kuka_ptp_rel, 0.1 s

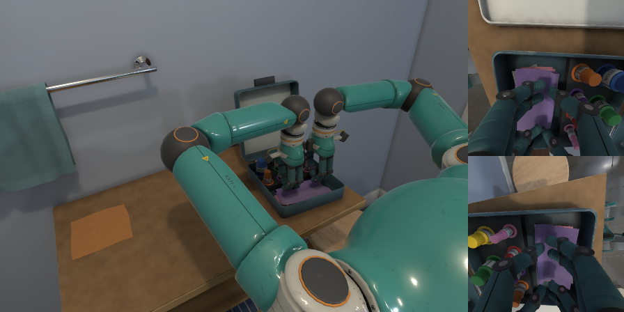R joints 116 72 -62 127 98 -97 -86, 437 -153 56, 7 -1 -100, -98 20 -7, 2, tips 0 -11 145, 12 7 147, -12 9 147. L joints 137 37 -81 100 -80 86 81, 459 -61 56, 8 -2 -100, 98 -20 8, 3, tips 0 11 145, 12 -9 147, -12 -10 146. Torso joints 268. Camera -40 427 593, 71 -45 -54, -56 -83 -5

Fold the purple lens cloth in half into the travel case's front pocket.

R: PTP_REL {A1 -0.24, A2 -0.15, A3 -0.35, A4 0.91, A5 -1.27, A6 0.17, A7 0.93}
R: GRIP(0.0)
R: SET_thumb({thumb_x 0.0, thumb_y 1.2, thumb_z 0.0})
R: SET_middle({middle_x 0.0, middle_y -1.4, middle_z 0.0})
L: PTP_REL {A1 0.02, A2 0.09, A3 -0.61, A4 1.10, A5 -1.10, A6 -0.87, A7 1.21}
L: GRIP(0.3)
L: SET_thumb({thumb_x 0.0, thumb_y -1.2, thumb_z 0.0})
L: SET_middle({middle_x 0.0, middle_y 1.6, middle_z 0.0})
